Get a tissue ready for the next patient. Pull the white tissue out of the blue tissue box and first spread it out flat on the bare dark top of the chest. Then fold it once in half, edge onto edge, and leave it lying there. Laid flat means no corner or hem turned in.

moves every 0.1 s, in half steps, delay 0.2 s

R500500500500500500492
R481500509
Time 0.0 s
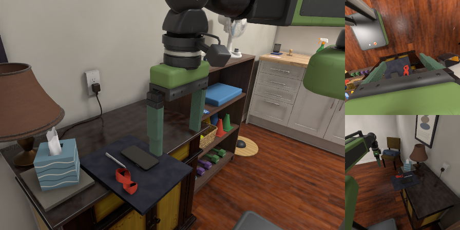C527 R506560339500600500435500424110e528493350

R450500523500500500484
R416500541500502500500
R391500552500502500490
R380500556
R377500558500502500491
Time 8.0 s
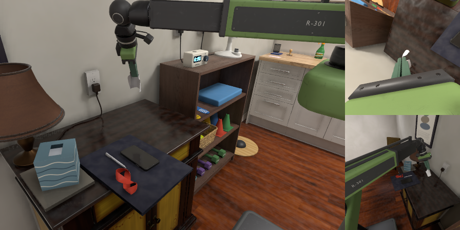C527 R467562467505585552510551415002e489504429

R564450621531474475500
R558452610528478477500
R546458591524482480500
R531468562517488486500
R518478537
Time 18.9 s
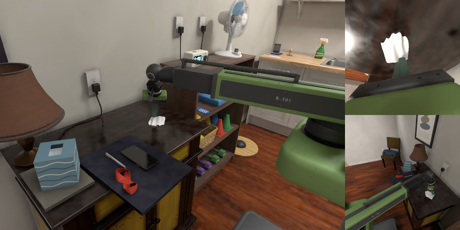C527 R482623490497593536400500492000e507561456

R507500485
hold
hold
hold
R490504517497514501500
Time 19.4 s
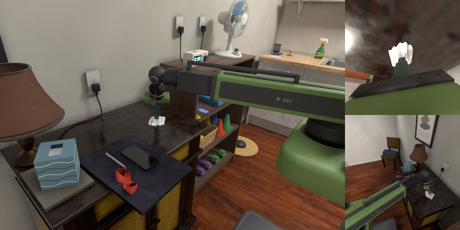C527 R485623484497592539400500492000e511561449

R481506533494526499500
R474514543485532500500
R474518539476530500500
R485518524472520503500
R493516510472510503500
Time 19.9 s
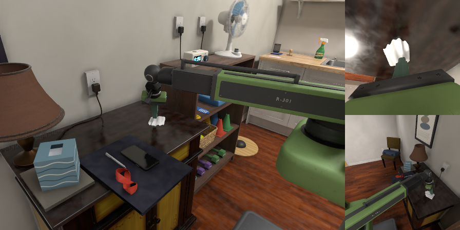C527 R482624489501594534400500504000e505561454

R500514500472504503500
R504512495472500503500
R505512494466500502500
R506508492463500503500
R508504488470500504500
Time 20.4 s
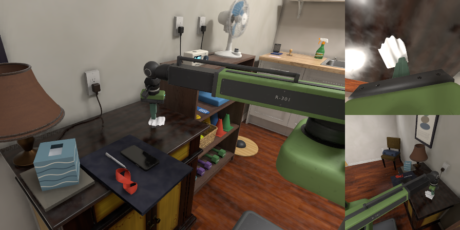C527 R481627490502599515401500511000e502561467

R511502485
R510502487
hold
hold
hold
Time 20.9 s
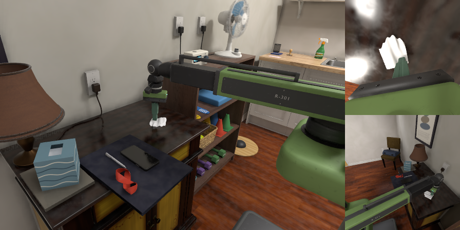C527 R483628488500600500401500511000e505561476

R508500488
R514500478
R519500472
R520500470
R515500476
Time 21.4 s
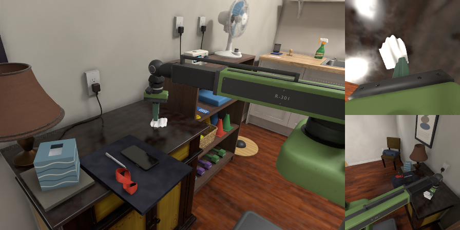C527 R484628486500600500401500511000e506561474

hold
hold
R502500496
hold
hold
R501500498514500498500
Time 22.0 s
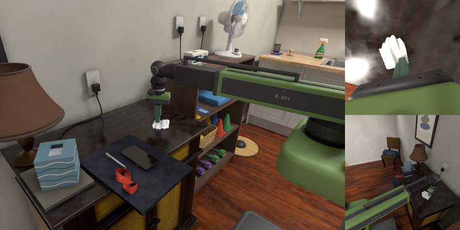C527 R487628483500600500401500511000e509561471

R500496500530500496500
R500492500537500495500
R500490500537500495500
R500486500533500495500
R501482498532500497500
R507480499532500497500
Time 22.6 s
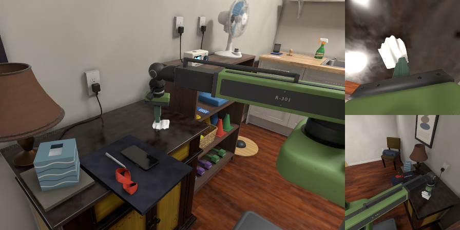C527 R487627483502598518401500511000e508561459

R518476499530500496500
R541478501528500497500
R563482502521500498500
R573494503506500501500
R567506502491500500500
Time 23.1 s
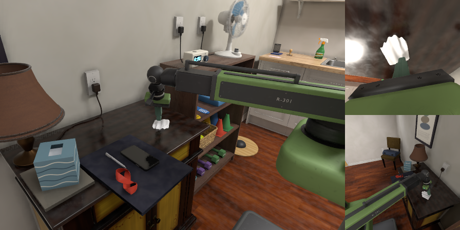C527 R489623483504593536401500511000e510561449

R546516501479500502500
R523518502478500501500
R506514501482500501500
R497510501487500501500
R494506499491500500500
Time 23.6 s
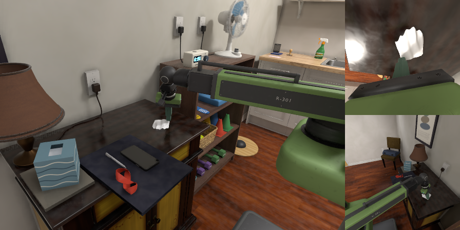C527 R501624483503594533401500511000e521561451

R489504500
R487504499496500500500
R485504500495500502500
R483504499493500501500
R485504500490500502500
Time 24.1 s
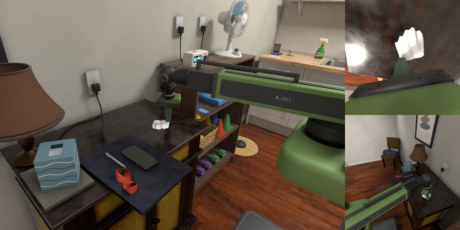C527 R500625483503596527401500511000e520561454

R486508498481500503500
R489512500471500502500
R492512499463500503500
R496508500465500504500
R498504499484500502500
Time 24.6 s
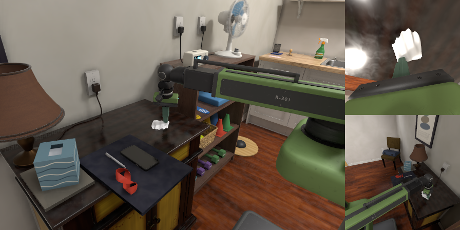C527 R496627483502599515401500511000e517561463

R497500501506500501500
R498496499525500498500
R498492499534500498500
R500486500537500497500
R498482499537500495540
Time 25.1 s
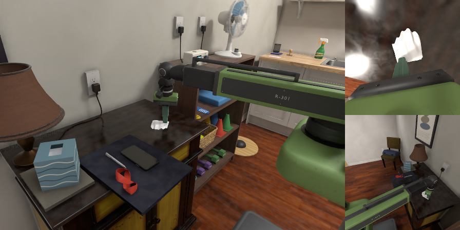C527 R496628483501600509401500511000e517561465

R491478491537500495540
R479476479535500496540
R464480464525500498540
R455486453513500499540
R463494461504500500540
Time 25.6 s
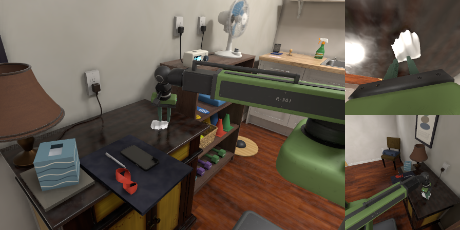C527 R495624481504594533401500511036e515561450

R474498475500500500539
R488500488500500500500
hold
hold
hold
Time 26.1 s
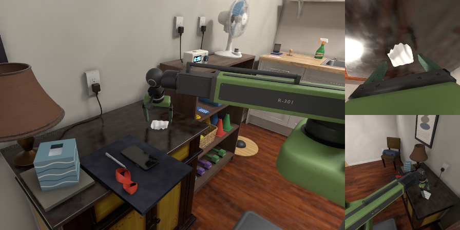C527 R488623475504592539401500511104e509561441

R498498505505514504475
R493494510507528510460
R491494516509540513461
R489494515508544512460
R489496515506546511471
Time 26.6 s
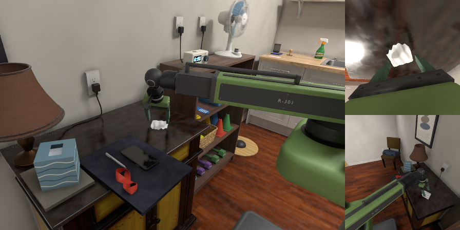C527 R487622476505591541403496523067e508561441

R489498515505546509469
R488500517501546507500
R489502515499546506485
R489506515495544506500
R491508516493544506492
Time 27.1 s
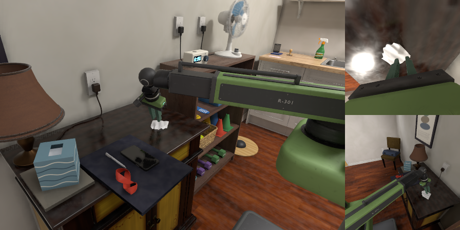C527 R486622479512591541414489549015e502561443

R492514514486540507500
R492518512478536510500
R494522508473524512500
R498522505471512515500
R497518501473504516500
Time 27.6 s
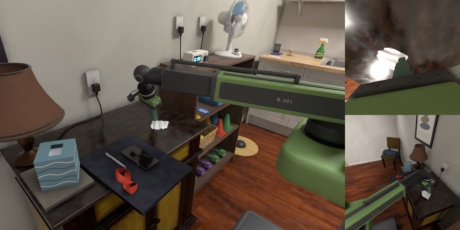C527 R484624481517594528432491572000e495561452

R500514500477500518500
R500510500477500516500
R500508500480500515500
R500506500478500514500
R500504500481500513513
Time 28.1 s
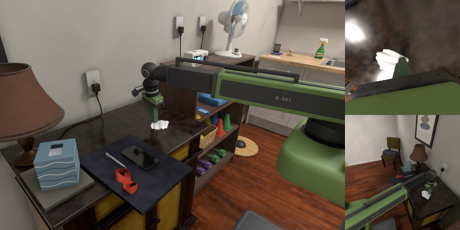C527 R483627482507599511435497576000e500561463

R496502505484500510500
R491502509491500505517
R491502511
R489500510500500500508
R488500512
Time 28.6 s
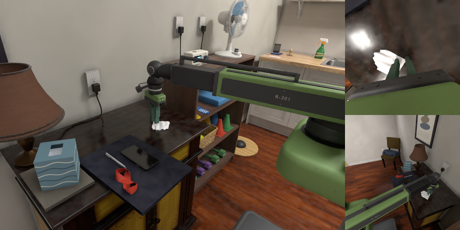C527 R483628482500600499435501576021e504561471

R491500511
R494500508507500494500
R496500505512500488500
R497498501517500481500
R497494501521500479500
